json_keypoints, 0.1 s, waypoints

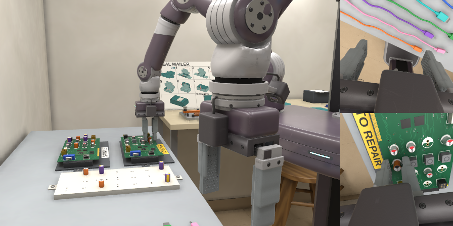R 231 -522 28, 0 0 -100, 96 -29 0, 21. L 429 149 132, 0 0 -100, 0 -100 0, 94. Base. Camera 687 447 319, -47 -86 -19, -88 48 0
{"right": {"points": [231.3, -522.9, 148.1, 211.9, -516.5, 28.2, 250.7, -528.4, 28.1]}, "left": {"points": [429.5, 148.6, 252.4, 429.3, 91.8, 132.2, 429.3, 205.8, 132.5]}, "base": [0.0, 0.0, 0.000]}

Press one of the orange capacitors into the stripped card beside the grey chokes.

{"right": {"points": [231.8, -523.4, 147.5, 214.1, -517.3, 27.4, 250.2, -528.8, 27.5]}, "left": {"points": [429.8, 149.1, 252.0, 429.7, 92.2, 131.9, 429.7, 206.2, 132.1]}, "base": [0.4, -0.3, 0.000]}
